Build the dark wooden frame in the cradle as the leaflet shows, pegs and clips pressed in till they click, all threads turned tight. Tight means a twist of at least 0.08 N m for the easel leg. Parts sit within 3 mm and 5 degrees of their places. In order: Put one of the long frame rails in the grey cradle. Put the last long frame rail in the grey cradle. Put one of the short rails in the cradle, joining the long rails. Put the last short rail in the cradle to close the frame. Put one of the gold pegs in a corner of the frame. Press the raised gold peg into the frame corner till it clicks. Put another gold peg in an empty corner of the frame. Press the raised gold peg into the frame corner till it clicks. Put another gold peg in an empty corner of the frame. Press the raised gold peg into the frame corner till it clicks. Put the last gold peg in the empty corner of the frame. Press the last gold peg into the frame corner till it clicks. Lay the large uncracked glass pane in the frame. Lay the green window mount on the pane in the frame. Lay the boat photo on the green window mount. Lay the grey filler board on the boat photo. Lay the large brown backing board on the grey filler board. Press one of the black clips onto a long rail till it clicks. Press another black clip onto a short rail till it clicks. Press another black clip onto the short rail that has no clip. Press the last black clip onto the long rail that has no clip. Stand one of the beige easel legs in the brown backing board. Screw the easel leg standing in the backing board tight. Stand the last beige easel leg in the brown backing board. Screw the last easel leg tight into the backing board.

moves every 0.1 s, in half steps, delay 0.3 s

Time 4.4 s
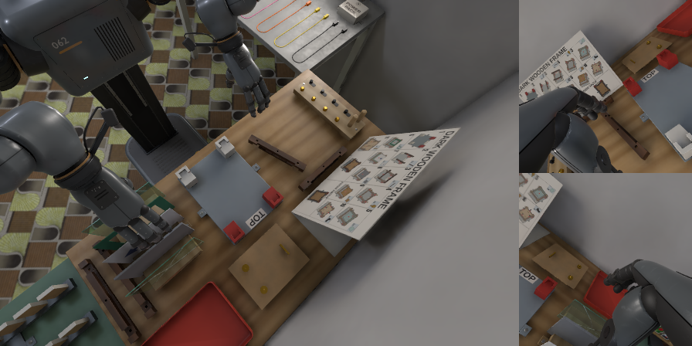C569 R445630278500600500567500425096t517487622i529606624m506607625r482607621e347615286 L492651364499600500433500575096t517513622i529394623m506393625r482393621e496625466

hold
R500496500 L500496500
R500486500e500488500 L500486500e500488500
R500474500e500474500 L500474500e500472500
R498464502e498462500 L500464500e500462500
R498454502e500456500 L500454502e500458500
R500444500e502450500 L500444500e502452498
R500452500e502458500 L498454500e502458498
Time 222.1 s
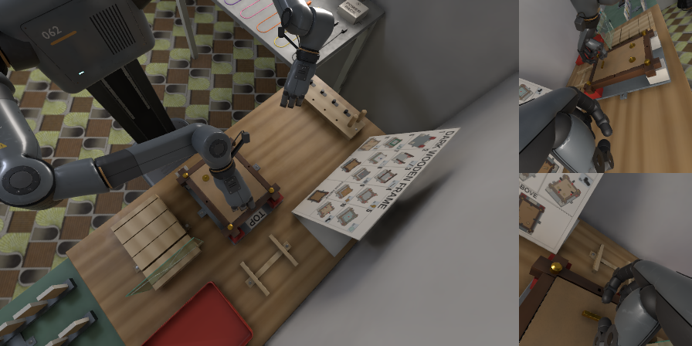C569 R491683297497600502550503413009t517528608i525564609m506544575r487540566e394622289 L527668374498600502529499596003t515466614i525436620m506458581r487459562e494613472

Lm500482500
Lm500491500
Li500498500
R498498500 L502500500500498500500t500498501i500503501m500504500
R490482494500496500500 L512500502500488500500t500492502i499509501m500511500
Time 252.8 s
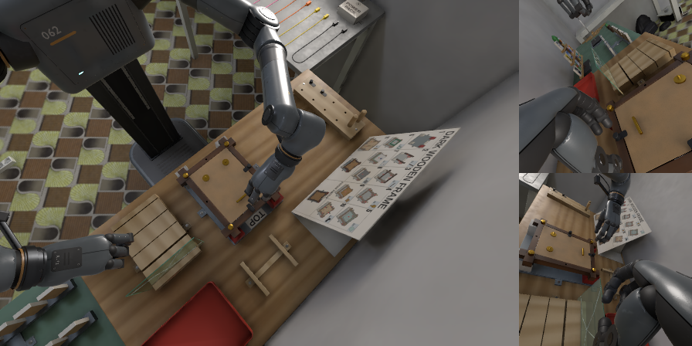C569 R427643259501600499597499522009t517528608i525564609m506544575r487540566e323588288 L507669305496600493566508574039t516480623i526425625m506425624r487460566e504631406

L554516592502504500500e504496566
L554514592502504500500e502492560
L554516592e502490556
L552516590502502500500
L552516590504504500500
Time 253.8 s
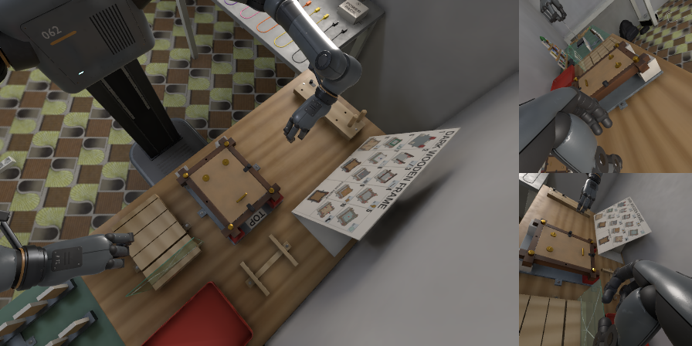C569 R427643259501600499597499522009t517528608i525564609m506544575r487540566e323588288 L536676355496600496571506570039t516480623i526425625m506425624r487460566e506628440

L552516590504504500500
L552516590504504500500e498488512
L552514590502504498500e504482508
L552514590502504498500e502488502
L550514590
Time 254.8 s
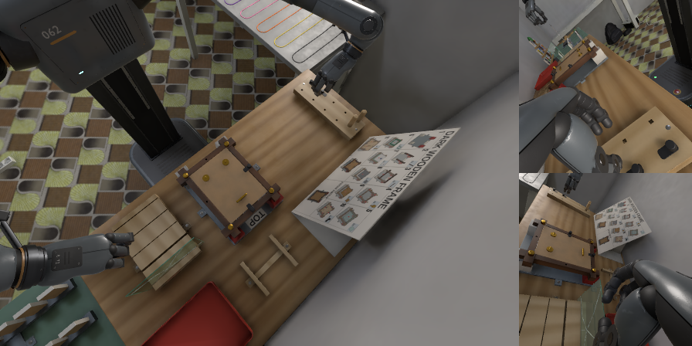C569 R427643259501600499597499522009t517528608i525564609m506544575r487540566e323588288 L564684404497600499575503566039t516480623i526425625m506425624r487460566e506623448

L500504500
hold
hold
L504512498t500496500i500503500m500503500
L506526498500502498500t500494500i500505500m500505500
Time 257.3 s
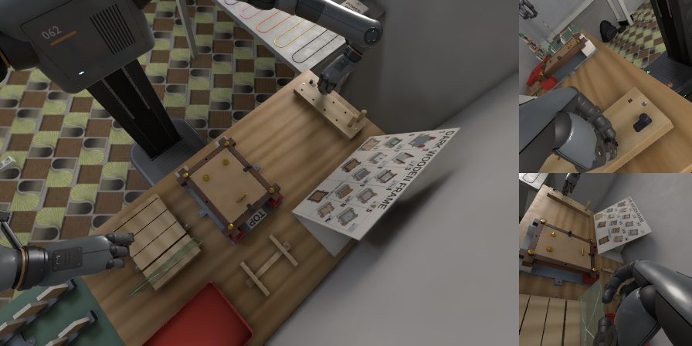C569 R427643259501600499597499522009t517528608i525564609m506544575r487540566e323588288 L568692409499600500576501565003t516465623i524444625m506446624r487460564e507626440

L424466444498498502500t502485495m500505498r500500497e480478562
L414484436t503483494i499512495m500506497e480482552
L410488434t503482494r500499498
L410490434
L412490432r500499499
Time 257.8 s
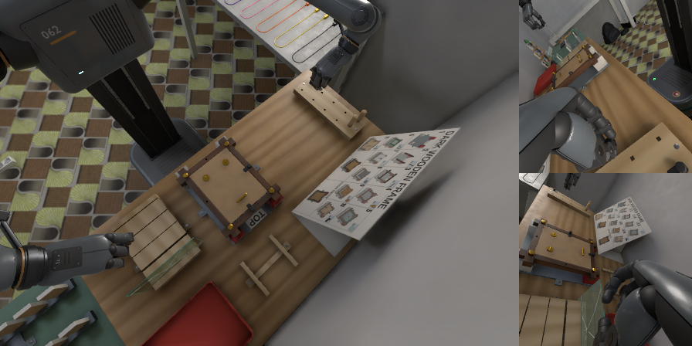C569 R427643259501600499597499522009t517528608i525564609m506544575r487540566e323588288 L554677399499600500576501565003t516465623i524444626m506447624r487460559e503619456

L412488432
L412488434498500500500i499513495r500499499
L414488434e500498500
L412490432e504502492
L412490434e506506488
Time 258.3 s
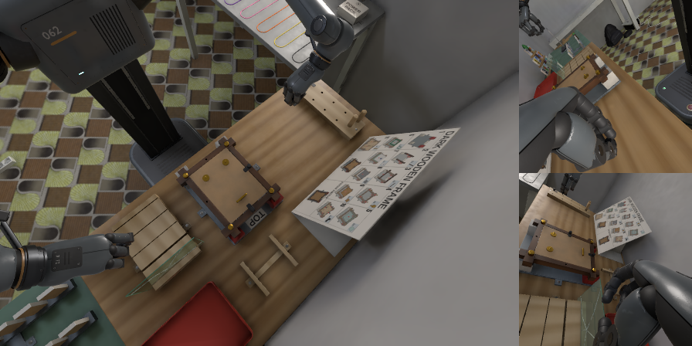C569 R427643259501600499597499522009t517528608i525564609m506544575r487540566e323588288 L530674380499600500576501565002t516464623i524444625m506447624r487459557e500616463

L412488434
L412488434t503485495i499511496m500505498r500499499
L412490434t503488496i499510496m500503498
L410490434t503486495i499511496m500504498
L410488434t502488496i499510496
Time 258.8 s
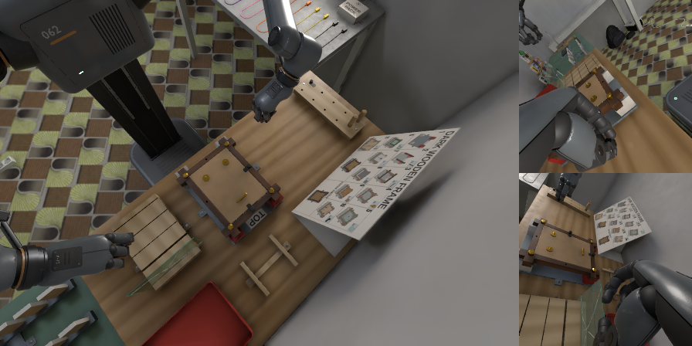C569 R427643259501600499597499522009t517528608i525564609m506544575r487540566e323587288 L506671362499600500576501565002t516464623i524444625m506447624r487458557e502617460

L412488436t502486495i499511496
L412490436t503484495i499512496m500505498
L412494436t503482494i499513495m500506497
L414502438498502500500e506526426
L432526452t503483494
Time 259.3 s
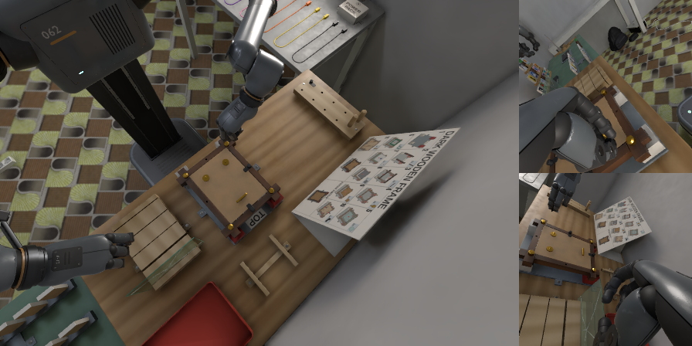C569 R427643259501600499597499522009t517528608i525564609m506544575r487540566e323587288 L481668344499600500576501565003t516465623i524444625m506447624r486457556e505625447

L458548470
L480552486
L496542498
L502524502t503485495i499512495m500504498
Lt502488496i499510496m500503499
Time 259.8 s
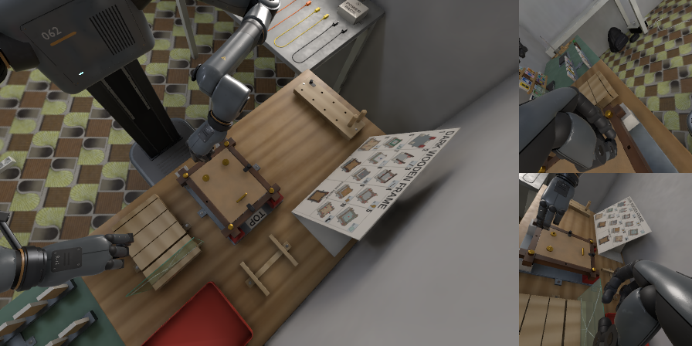C569 R427643259501600499597499522009t517528608i525564609m506544575r487540566e323588288 L464674331499600500577501564002t516464623i524444626m506447624r486457556e506634431

hold
hold
R524506508500490500500
R550512516500478500500
R578520522500466500500
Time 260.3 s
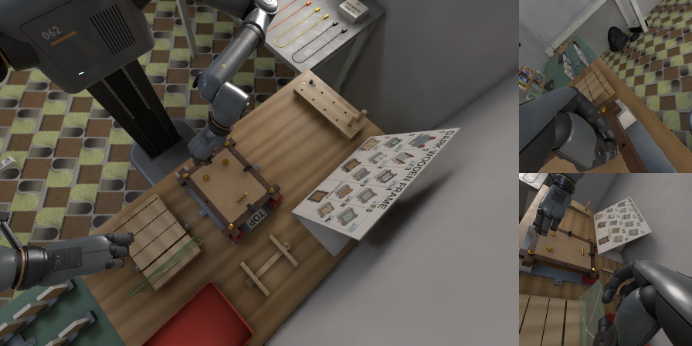C569 R427643259501600499597499522009t517528608i525564609m506544575r487540566e323588288 L464678331499600499576501564003t516465623i524444625m506446624r486457556e505636431

R596524526500456500500
R602526528498454500500e614540462
R604526530498452500500e624534474
R602526532498454500500e630530486
R604526532498454500500
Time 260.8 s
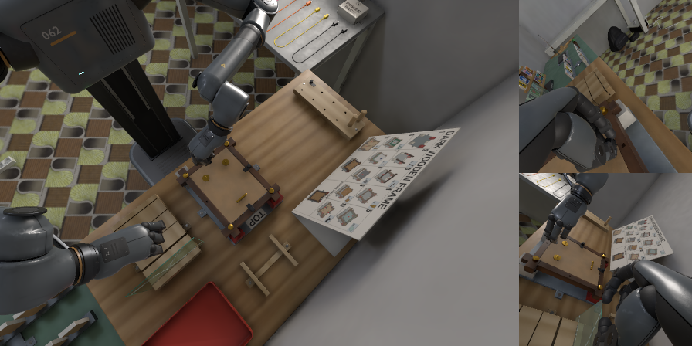C569 R445648264501600500587499549009t517528608i525564609m506544575r487540566e339595280 L464678331499600499576501565003t516465623i524444625m506446624r486457556e505636431

R602532530498454500500
R594540528500458500500
R568556522500470500500
R538566514498482498500
R514560504498492498500
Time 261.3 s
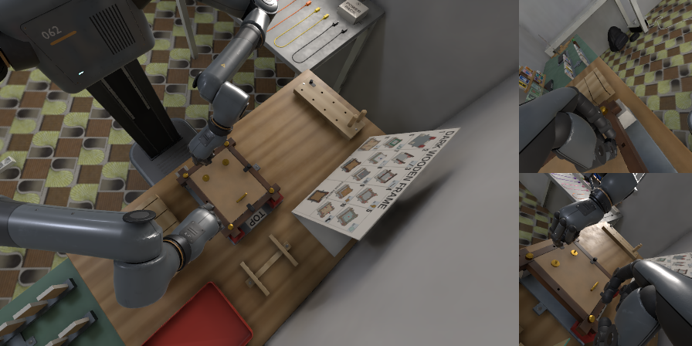C569 R473656272500600500557500582009t517528608i525564609m506544575r487540566e375604279 L464678331499600499576501565003t516465623i524444625m506446624r486457556e505636431

R502544500e514512506
R500522500
R500506500
hold
hold
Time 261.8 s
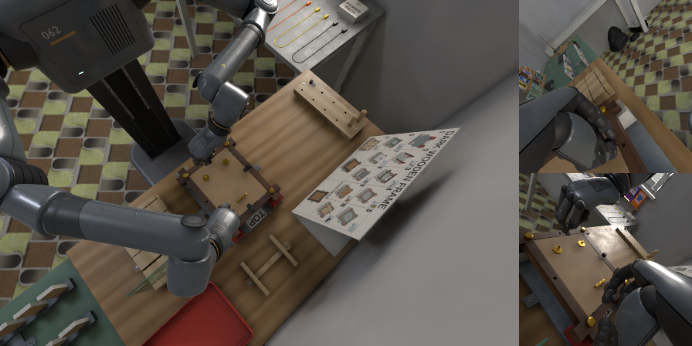C569 R480670275501600500547500588009t517528608i525564609m506544575r487540566e392611285 L464678331499600499576501564003t516465623i524444625m506446624r486457556e505636431

hold
L498504502502496504500
R500500500 L496508504502492506500
L496508506502490506500
L496508506502492506500
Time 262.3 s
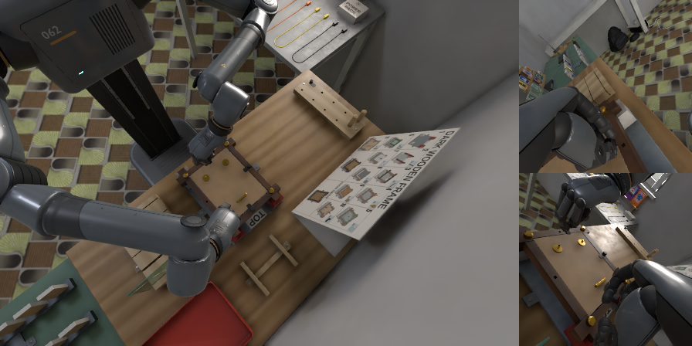C569 R480670275501600500547500588009t517528608i525564609m506544575r487540566e392611285 L464678331498600499576502565003t516465623i524444625m506446624r486457556e505636431

L496508504500492506500
L498510502
L500512502
L500512500
L500512500
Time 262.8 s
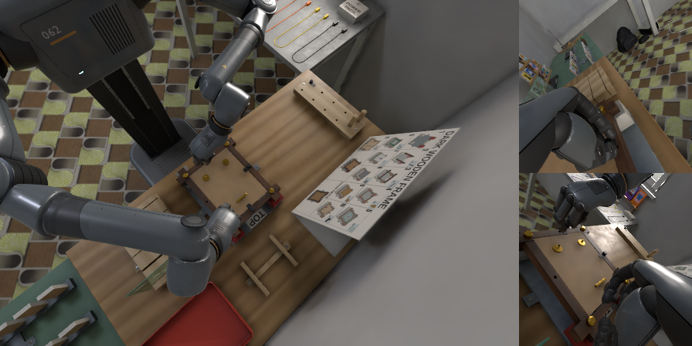C569 R480670275501600500547500588009t517528608i525564609m506544575r487540566e392611285 L463681333493600500571505571003t516465623i524444625m506446624r486457556e504637433

hold
L498502500
Lt503488496i499511496
Lt504487496
Lt504483494i499513495m500505498r500500501
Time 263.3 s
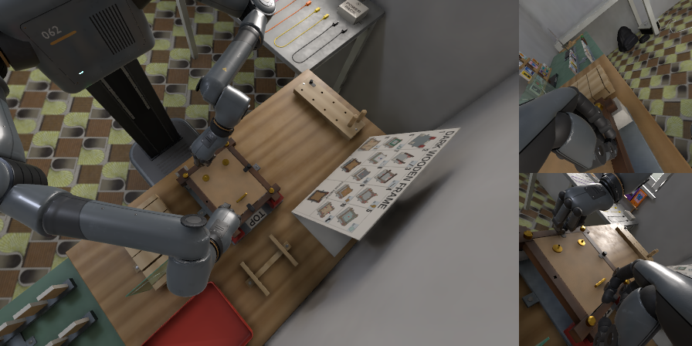C569 R480670275501600500547500588009t517528608i525564609m506544575r487540566e392611285 L463683333493600500570505571003t516465623i524444625m506447624r486457556e503638434

L500502500t505472488i498519492m500510495
Lt506462479i498525488m500515491
Lt506462479m500515491
Lt507462479i498526487m500516490
Lt507463480m500517490
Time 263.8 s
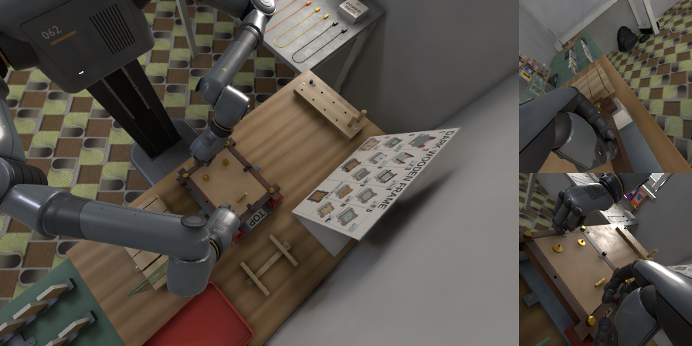C569 R480670275501600500547500588009t517528608i525564609m506544575r487540566e392611285 L463683332493600500571505571002t517464623i524445625m506447624r486457557e503638434

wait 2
L500504500
L500508500
L500514500
L500518500
L500522502502500500500
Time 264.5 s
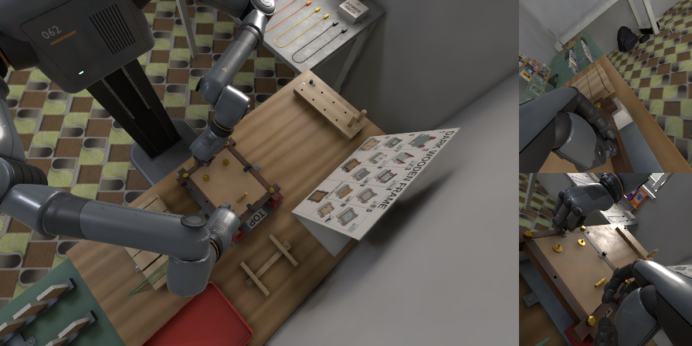C569 R480670275501600500547500588009t517528608i525564609m506544575r487540566e392611285 L463683332493600500571505571001t517463623i524445625m506447624r486457557e503638434

L500526500m500515492
L500530500t506462479i498524488m500516490
L502502496500500500500
L500502498502500500500
L500504498
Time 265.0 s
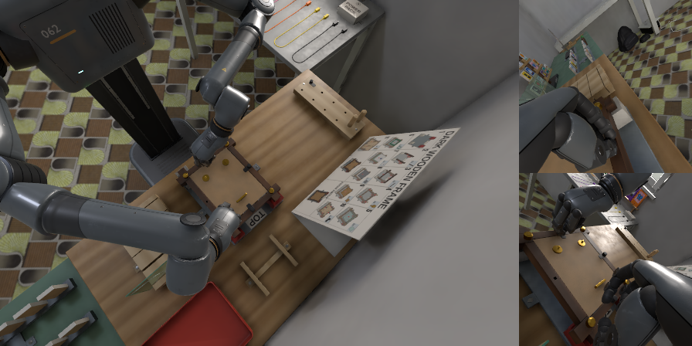C569 R480670275501600500547500588009t517528608i525564609m506544575r487540566e392611285 L463684332493600499571506571000t517463623i524445625m506449623r486457557e503639434

hold
hold
hold
L498504500502500500500t506464481i498524489m500514491
L498502502502498500500t502481493i499512496m500507496
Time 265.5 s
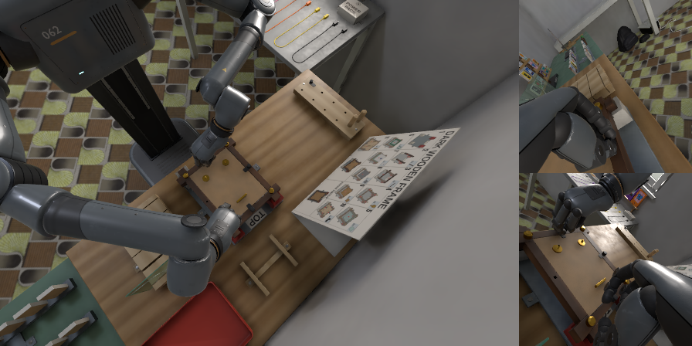C569 R480670275501600500547500588009t517528608i525564609m506544575r487540566e392611285 L463684332493600500571505571000t517463623i524444626m506450623r486457557e503639434

L498502502502496502500t500501500i500499500m500500501
L498500502502498502500m500499500
L498500502502502500500t500501500i500499500m500498500
L498496502t500501499i500499499m500498499
L498488502500502500500t500503499i500497499m500497499
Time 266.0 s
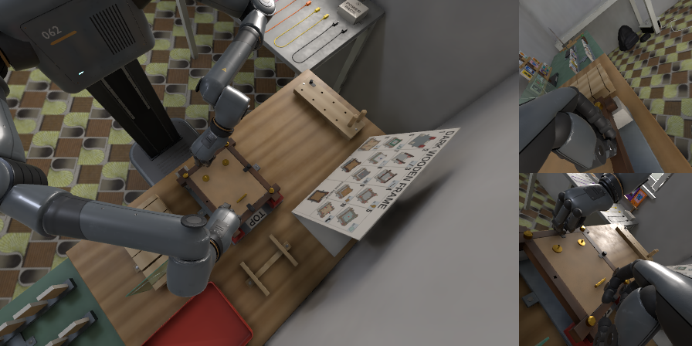C569 R480670275501600500547500588009t517528608i525564609m506544575r487540566e392611285 L463684332493600500570505572001t517464623i524443626m506449623r486457557e503639434

L498476500t500509500i501489499m500488500r500502504
L500470500t500511501i501488499m500483500r500502506
L500480500t500507501i501493499m500488501r500502507
Lt500502501i500498500m500495501r500501505
Li500501500r500501504
